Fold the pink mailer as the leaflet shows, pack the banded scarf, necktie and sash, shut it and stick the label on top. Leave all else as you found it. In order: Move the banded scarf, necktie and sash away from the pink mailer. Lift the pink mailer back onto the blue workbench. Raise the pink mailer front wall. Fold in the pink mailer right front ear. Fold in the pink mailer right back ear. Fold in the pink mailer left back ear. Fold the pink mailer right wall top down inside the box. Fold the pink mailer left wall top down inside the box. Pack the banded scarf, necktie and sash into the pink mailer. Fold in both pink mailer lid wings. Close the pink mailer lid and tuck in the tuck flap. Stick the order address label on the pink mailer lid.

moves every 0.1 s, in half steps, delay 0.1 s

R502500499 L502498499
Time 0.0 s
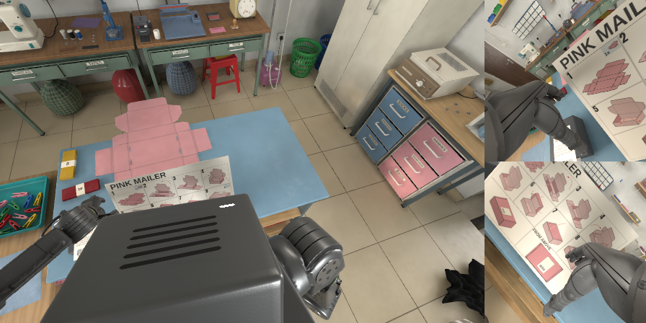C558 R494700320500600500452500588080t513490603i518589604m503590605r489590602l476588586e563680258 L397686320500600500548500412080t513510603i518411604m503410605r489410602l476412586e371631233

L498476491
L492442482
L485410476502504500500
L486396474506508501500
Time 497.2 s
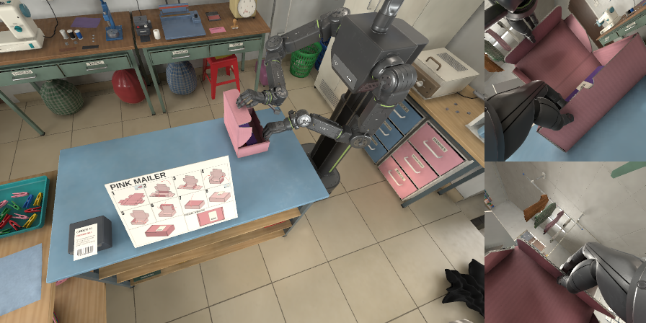C558 R511678439416545470458411484000t513533603i518543606m505544603r488542603l477539592e558665530 L545723435457590494589543513000t513466604i517455605m503457605r489459602l476457592e656706422

hold
hold
hold
R500500500500500500500
hold
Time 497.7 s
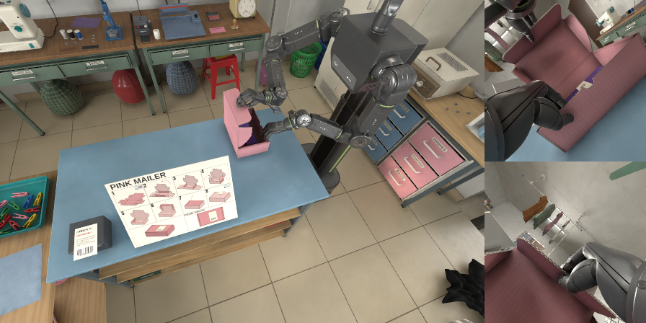C558 R511677439415544470459410484000t513532604i518542605m505543603r488541603l477539592e558665530 L545723435457590494589543513000t513466604i517455605m503457605r489459602l476457592e656706422

hold
hold
R499506498 Lt501482492r502506497l501502499
R500500500500500500500
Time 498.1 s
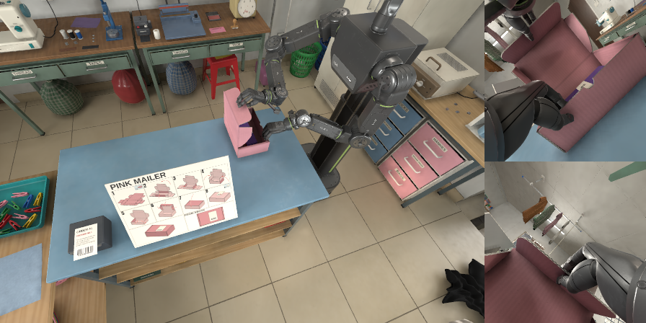C558 R511677439415543469460410484000t513532604i518541605m505542603r488541603l477539592e558665530 L545723435457590494589543513000t513466604i517455605m503457605r489459602l476456592e656706422

hold
hold
hold
hold
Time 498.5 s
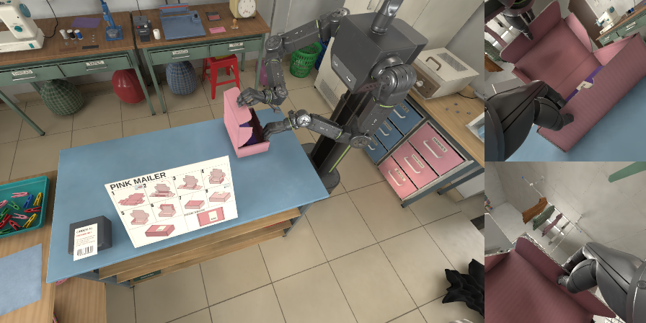C558 R511676439415543469461409484000t513532604i518541605m505542603r488541603l477539592e558665531 L545723435457590494589543513000t513466604i517455605m503457605r489459602l476456592e656706422

Rt504529486i498483492m499495498r501496498
Rt501511496i499494497m500498499r501499499
Rt500499500i500501500m500501500r500501500l500501500
Ri500502500r500501500l500502500
Rt500499500m500502500r500502500
Rt500498500i500502500m501502500r500502500l500502500
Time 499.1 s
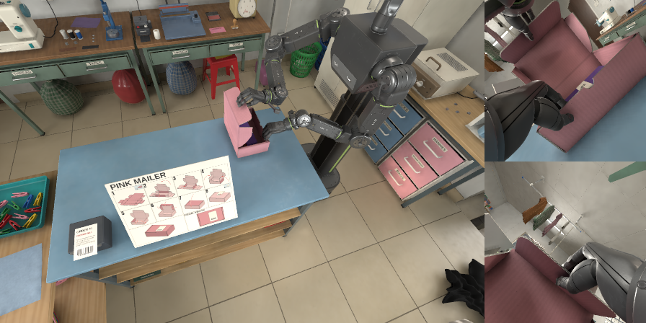C558 R511676439415543469461410484001t513530604i518544606m505543604r488543603l477541592e558665531 L545723435457590494589543513000t513466604i517455605m503457605r489459602l476456592e656706422

Rt500495499i500507499m501506500r500505499l500506500
Rt500490500i500516500m500511500r500515499l500520500
Rt500486500i500519498m500521500r500525499l501525499
Rt500489501i500516500m499519501r500523498l503524497
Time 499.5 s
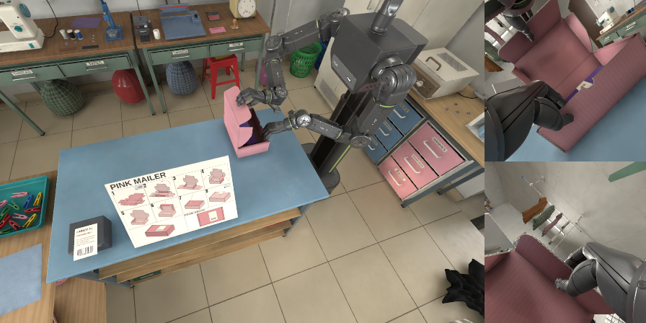C558 R511676439415543469460410484018t512523604i518555605m506553604r488553602l477554592e558665531 L545723435457590494589543513000t513466604i517455605m503457605r489459602l476456592e656706422

Ri500507500m498518500r502510499l501510499
Ri500501501m498503501r501499500l499500500
Rm499496501l498496501
Rr500497501l499497501
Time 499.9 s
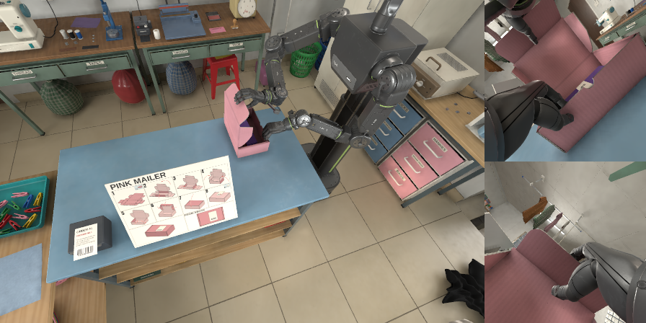C558 R511677439415543469460410484041t512514605i518565605m504570605r489567602l478569591e558665531 L545723435457590494589543513000t513466604i517455605m503457605r489459602l476456592e656706422

Rl499498501
Rr500499500
hold
Rl500498500
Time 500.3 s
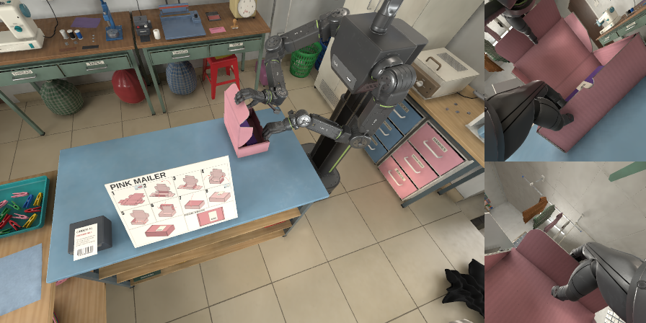C558 R511677439415543470460410484038t512514605i518565605m504565605r489565602l477567592e558665531 L545723435457590494589543513000t513466604i517455605m503457605r489459602l476456592e656706422

hold
Lt500482493i500510496l501502499
hold
R500502498
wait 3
R514508501502500492500e507514506
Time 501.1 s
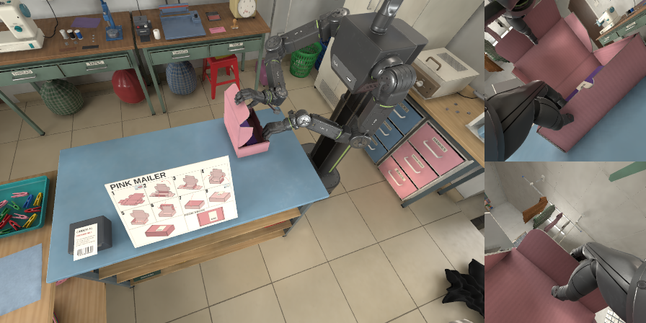C558 R511677439415543470460410484038t512514605i518565605m504565605r489565602l477566592e558665530 L545723435457590495589543513000t513466604i517455605m503457605r489458602l476456591e656706422

R527510500502500482500l500500501e514526510
R534484502506500475500e511520513
R530450503507500471500
R516432502513500466500
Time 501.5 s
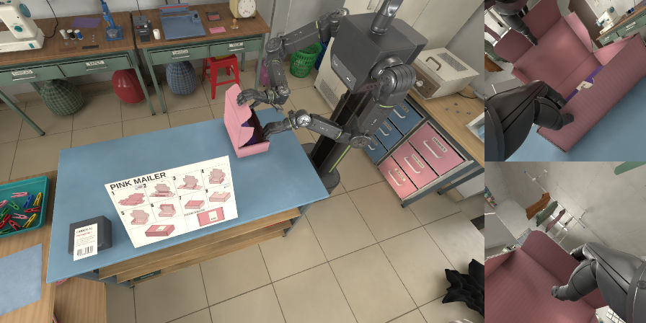C558 R514678439419550470453414482038t512514605i518565605m504565605r489565602l477567592e559668532 L545723435457590495589543513000t513466604i517455605m503457605r489458602l476456591e656706422

R499432498516500461500l500500499
R481444493517498457500
R468452488517498455500
R460460486517500455500e476440471
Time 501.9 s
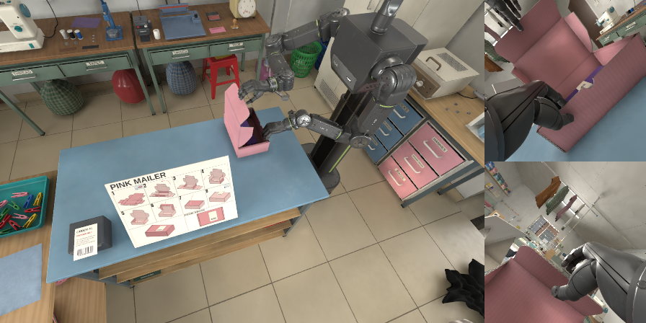C558 R515667439432569475435428476038t512514605i518565605m504565605r489565602l477566592e556662531 L545723435457590495589543513000t513466604i517455605m503457605r489458602l476456591e656706422

R456464485517500455500
R460478486517500455500
R462492486517500455500e486444466
R466502487517500455500e486430466
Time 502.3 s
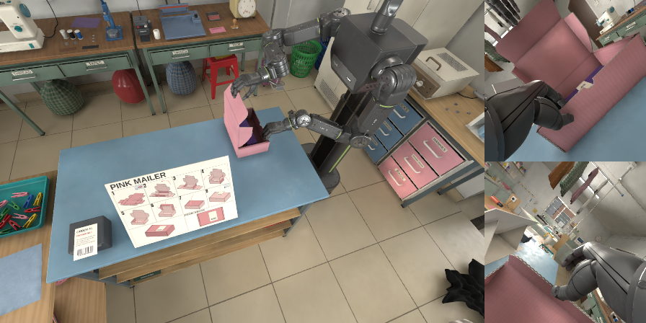C558 R509662437454587483418451470038t512514605i518565605m504565605r489565602l477566592e553652525 L545723435457590495589543513000t513466604i517455605m503457605r489458602l476456591e656706422

R464506489517500457500e488424466
R464508489517500457500e492418459
R465510491515500458500e497426456
R475504494510500469500
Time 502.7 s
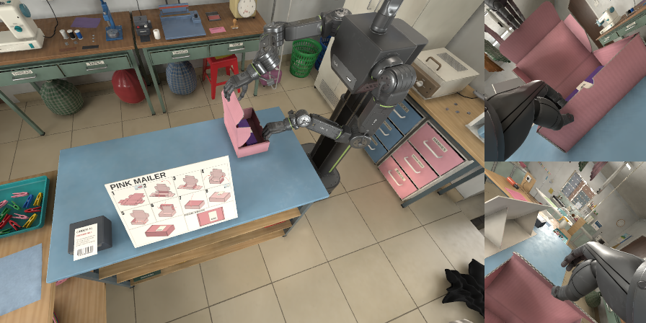C558 R503664435479597493409477466038t512514605i518565605m504565605r489565602l477566592e551640519 L545723435457590494589543513000t513466604i517455605m503457605r489458602l476456591e656706422

hold
Lm501506497l503502499
hold
hold
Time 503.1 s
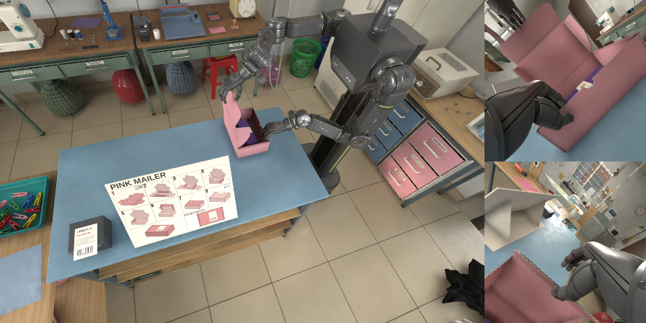C558 R501664434492600497407492465038t512514605i518565605m504565605r489565602l477566592e551634515 L545723435457590495589543513000t513466604i517455605m503457605r489458602l477456591e656706422

R508492502 Lm500507496l501502499
R511486505e498482510
R511478505e498474510
R505478503e498472508
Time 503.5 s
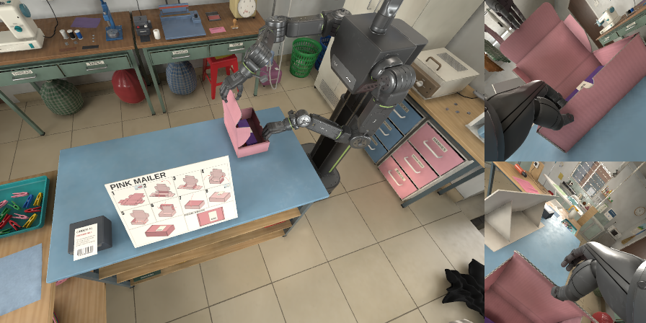C558 R502663434492600497407491465038t512514605i518565605m504565605r489565602l477566592e550633515 L545723435457590495589543513000t513466604i517455605m503457605r489458602l476456591e656706422

R493482502e500476498 Lm501506497l501501500
R484488500e501480494
R484492500e502488492
Re501490496
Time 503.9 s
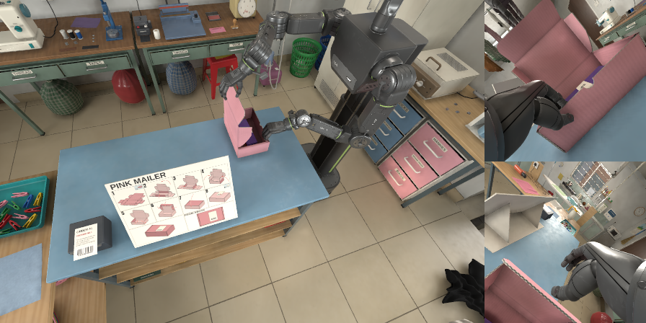C558 R500660435492600497407491465038t513514605i518565605m504565605r489565602l477566592e550628516 L545723435457590495589543513000t513466604i517455605m503457605r489458602l476456592e656706422

R498500500
hold
hold
hold
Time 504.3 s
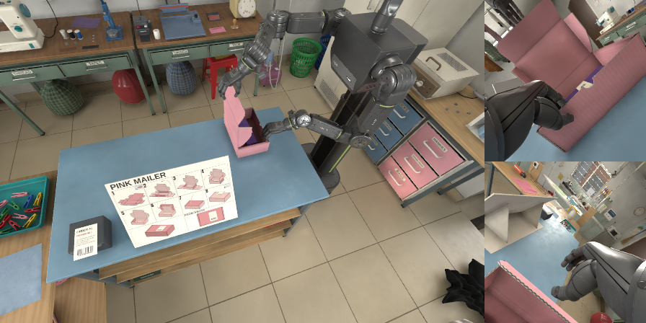C558 R500660434492600497407491465038t513514605i518565605m504565605r489565602l477566592e550627515 L545723435457590495589543513000t513466604i517455605m503457605r489458602l476456592e656706422

R504498501494498515500
R508496502488498530500
R509494504484498539500
R511494505482496541500
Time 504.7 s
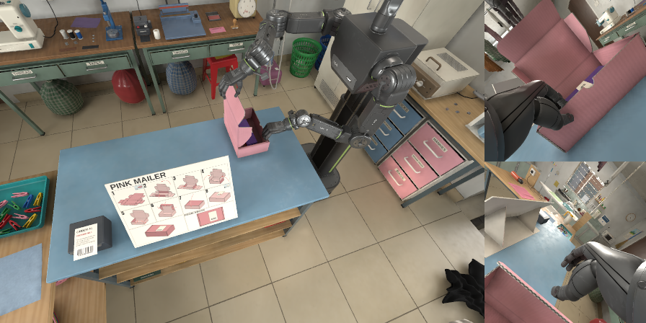C558 R500659434481598493409480465038t513514605i518565605m504565605r489565602l477566592e550628518 L545723435457590495589543513000t513466604i517455605m503457605r489458602l476456592e656706422

R511494505482496541500
R512494503482496541500
R512496503482496541500
R512494503481496543500
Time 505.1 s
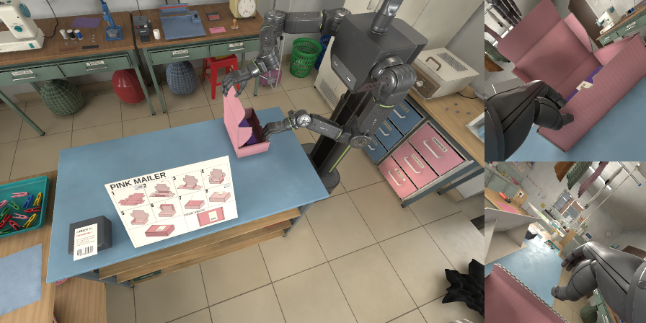C558 R501657435456588481419452467038t513514605i518565605m504565605r489565602l477566592e549633527 L545723435457590495589543513000t513466604i517455605m503457605r489458602l476456592e656706422

R510496502481496543500e501528521
R510496502481496543500
R510498502484496541500
R510498502484496539500
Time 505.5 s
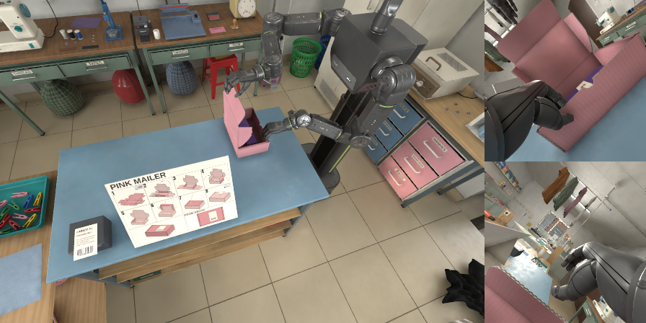C558 R502656435438573472432432471038t513514605i518565605m504565605r489565602l477566592e550637530 L545723435457590495589543513000t513466604i517455605m503457605r489458602l476456592e656706422

R506510501489498528500
R504520501
R510526502
R517522504
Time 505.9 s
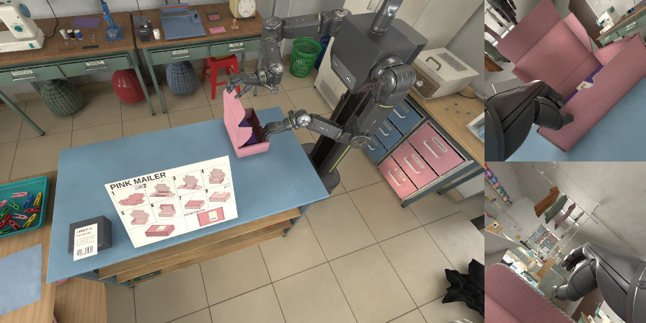C558 R503658435428561467444421475038t513514605i518565605m504565605r489565602l477566592e550643531 L545723435457590494589543513000t513466604i517455605m503457605r489458602l476456592e656706422

R523520508e502510507
R525518508e501504504
R525520508 Lt500483493i500511495r501507496l500502499
R523520506t500499500
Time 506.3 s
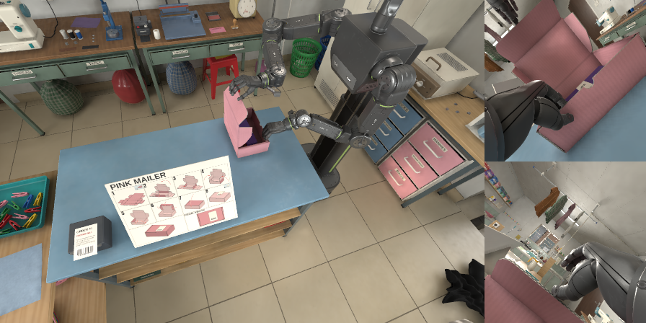C558 R507661436428561467444421475037t512515605i518565605m504565605r489565602l477566592e551645532 L545723435457590494589543513000t513466604i518455605m503457605r489458602l476456592e656706422

R521522505
R521524505t500498500 Li498509496r502507496
R519526507
R519526507
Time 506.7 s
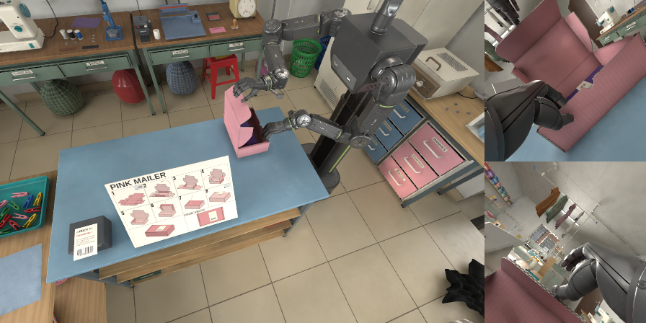C558 R511665437428561468444421475037t512515605i518565605m504565605r489565602l477566592e551647533 L545723435458590495589543513000t513466604i518455605m503457605r489458602l475456591e656706422

R517526506t500497500 Li499511495
R516526504
R510520502e506522501
R504512501t500497500
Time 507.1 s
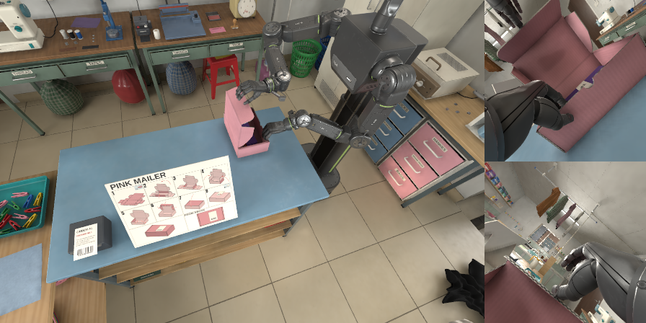C558 R514669438428561468444421475037t513515604i518565605m504565605r489565602l477566592e552650534 L545723435457590495589543513000t513466604i518455605m503457605r489458602l475456591e656706422

hold
Rt500496500
Rt500495500
Lt499483493l502502500
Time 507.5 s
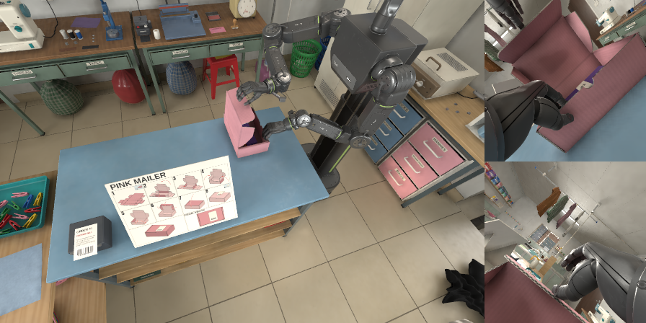C558 R514670438428562468444421475036t513516604i518565605m504565605r489565602l477566592e552651534 L545723435457590494589543513000t513466604i518455605m503457605r489458602l475456591e656706422

Rt500495500
R500502500
R505512503501502494500t500495501
R513524505505502487500
R521534507509504482500
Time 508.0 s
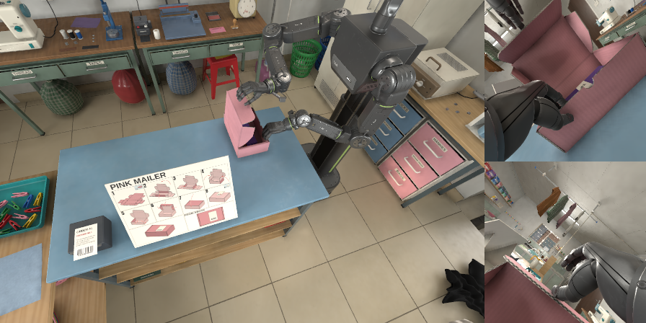C558 R514670439429562468443422475037t513515604i518565605m504565605r489565602l477566592e552652534 L545723435457590494589543513000t512466604i518455605m503457605r489458602l476456592e656706422

R523536508510504478500
R523538508510504476500
R523538506512504476500t499494500
R521540505513504474500t499493500e500500494
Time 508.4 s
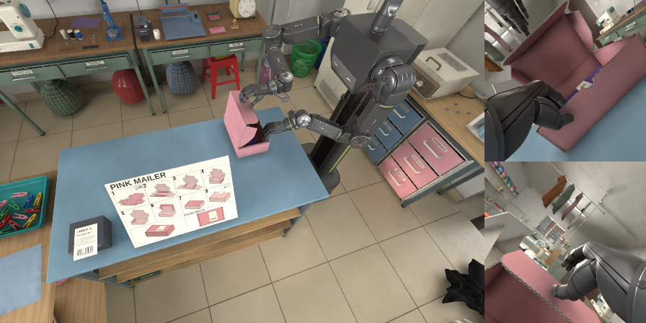C558 R518676440436572472434430472036t513516605i518565605m504565605r489565602l477566592e553653534 L545723435457590494589543513000t512466604i518455605m503457605r489458602l476456592e656706422

R517540504513504472500e500498494
R516540504512502470500e500496494
R513538505512504470500
R511536505514504468500t498495501
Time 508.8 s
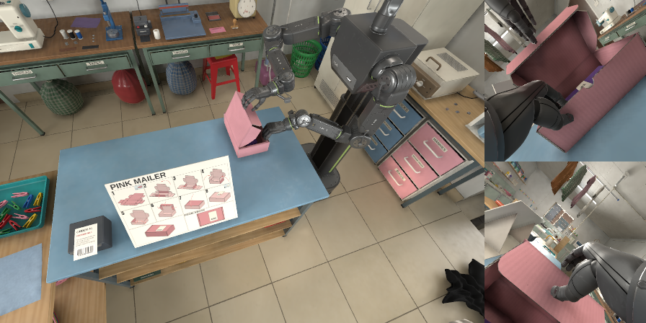C558 R522683441448583479423444469039t513513604i518565605m504565605r489565602l477566592e553653533 L545723435457590494589543513000t512466604i518455605m503457605r489458602l476456592e656706422

R507534504514504468500 Lr502508496l501503499
R504530501515502467500t499498500
R504528501512500468500t500507499i500497499m500498499e495482488
R504526501512500468500t502521496i500490498m500495499e490468489
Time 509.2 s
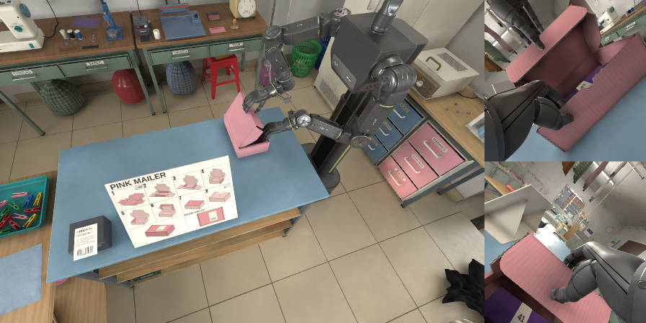C558 R525689442467594488412465467043t512509605i518565605m504565605r489565602l477566592e553653531 L545723435457590494589543513000t512466604i518455605m503457605r488459602l476456592e656706422

R502526500512500468500t503534491i500483496m500492498r500494500l500495500e488456483
R498526501515500467500t503530492i499485497e489456487
R491526504514500468500t501518495i499489498m500494499r500494500l500494500e491458487 Lt500484493r503509495l502503499
R489520503510500478500t500506499i500495500m500498501r500494500l500494500e494472490
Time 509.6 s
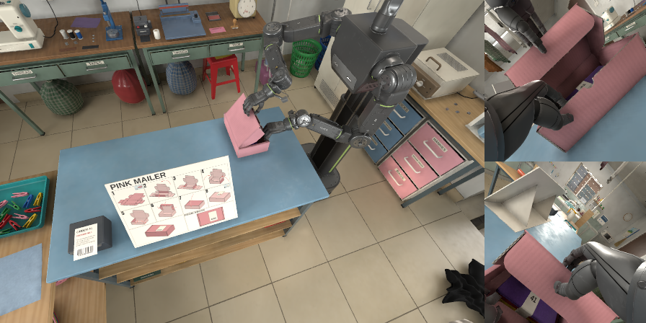C558 R526693442483598493408482465021t513524603i518557604m504558603r489561602l477563592e551647529 L545723435457590494589543513000t512466604i518455605m503457605r488459602l476457592e656706422

Rt499502500i500498501m500500501r500496500
Rt498502500 Lr502508496
Rt497501500i500501501m500502501
Rt496501500i500502501
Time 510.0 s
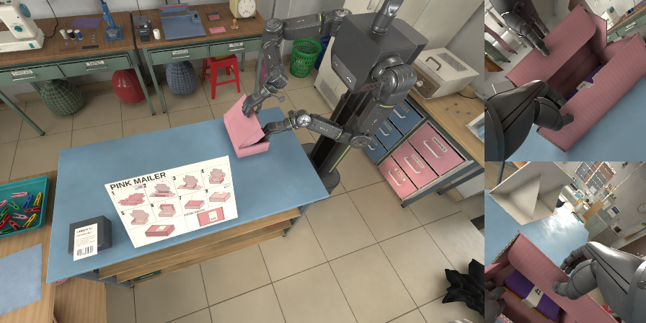C558 R525694442493600497407492465024t514520604i517556604m504557604r489555602l476557592e550643528 L545723435457590494589543513000t513466604i518455605m503457605r489459602l476457592e656706422

Rt496501500
Rt497501499i500502500m500501500
hold
R498504501t499502500m500501500
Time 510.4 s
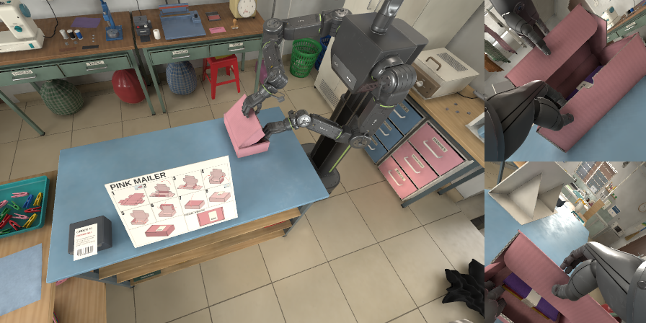C558 R525695443493600497407492465031t513515604i517559605m504559605r489555602l477557592e550643528 L545723435457590494589543513000t513466604i518455605m503457605r489459602l476457592e656706422

R498504501500500500500i500501500
Rt499502500
hold
Lt499485494i499509496r502507496
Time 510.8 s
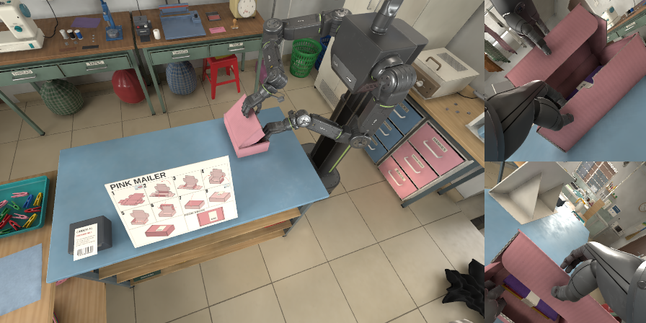C558 R525695443493600497407493465033t513514605i517560605m504560605r489555602l477557592e550643528 L545723435457590494589543513000t513466604i518455605m503457605r489459602l476457592e656706422

Rt500503500 L500508500t500493498i500504499m500503499r501503498l501501500
L500504500t500501500i500499500m500499500r499500500l500499500e499500489
L500502500500500500500r499499500l500499500e497498481
L500498500t500502500i500499500m500498500r500499500l500498500e496498476
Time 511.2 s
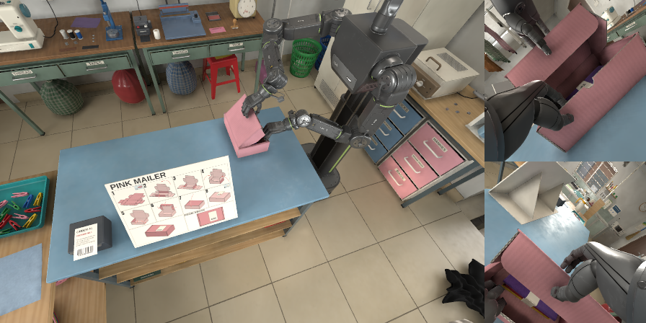C558 R525695443493600497407493465035t513513605i517560605m504560605r489555602l477557592e550643528 L545723435458590494590543513000t513467604i518454605m502456606r489458602l476456592e656706422

L504480501t500502500i500498500m500498500r500498500l500498500e492496465
L508456502t500504500i500496500m500496500r500496500l500496500e488494458
L531444493t500507500i500493500m500491500r501492499l500489499e508492452
L561448480500504500500t500505501i500493500r501492499
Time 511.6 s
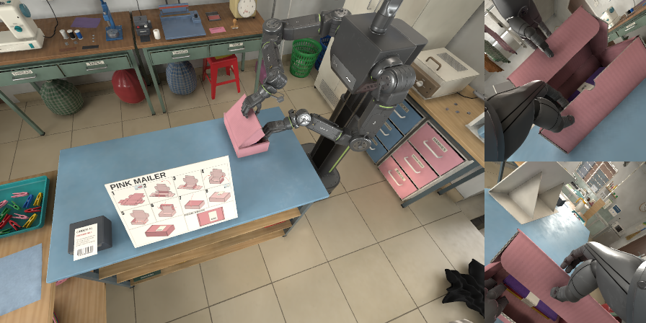C558 R525695443494600497407493465035t513512605i517560605m504560605r489555602l477557592e550643528 L545718435457590494589543513007t513471604i518450605m502452605r489454602l476452592e655705414

R507508504498500508500e500498502 L577456455500512498500i500496500m501495500r500492500l501494500
R515516506494498517500e499494506 L574460434500524498500t500501500i500499500l501498500
R521524507492498525500e500500508 L562462417499532496500t500501500i500501500r500498501
R523528508489498526500 L553464410500538494500
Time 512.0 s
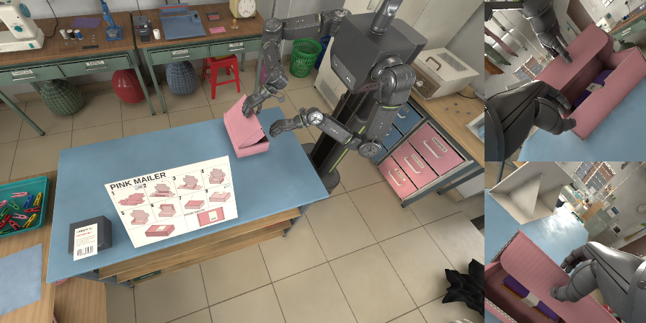C558 R526696443488599496407487465036t513512605i517560605m504560605r489556602l477557592e550642529 L557711427458591498590542505017t513475605i518445605m503446605r489445602l477444592e664699397

R523530508489500528500 L548462407500540492500
R521530507487500528500 L546462408500540492500
R521532507487500528500 L534468430500530494500
R519532507489500528500 L520480460
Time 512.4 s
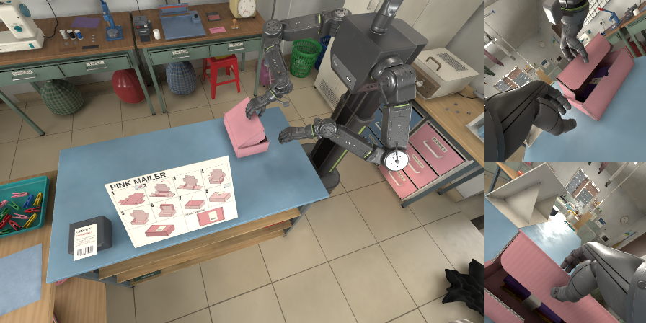C558 R529700444475596491410473465036t513512605i517560605m504560605r489556602l477557592e551646530 L564705414462592506591539486017t513476605i518446605m503446605r489445602l477444592e670683375

R517526506490498522500
Rr500499500 L502498499500502500500
hold
hold
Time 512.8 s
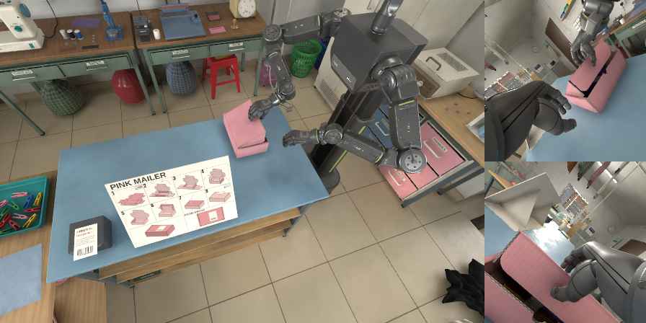C558 R531705445462592486415460467036t513512605i517561605m504561605r489557602l477557592e552651530 L567703409463593509590538480017t513476605i518446605m503446605r489445602l477444592e671674367

hold
hold
R501508502496502507500e501504494
R502516500493500513500e505518495
R507522498491500518500e526570511
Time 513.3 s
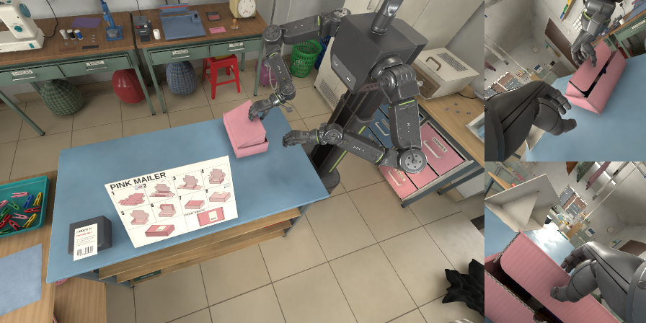C558 R531705445461591485415458467036t513512605i517561605m504561605r489557603l477557592e552652530 L567703408463593509590538479017t513476605i518446605m503446605r489445602l477444592e671673367

R507526504491500520500e548614531
R506526510493502521500e554614532
R505526512493502519500e546582524
R504518509500502502500e528546513
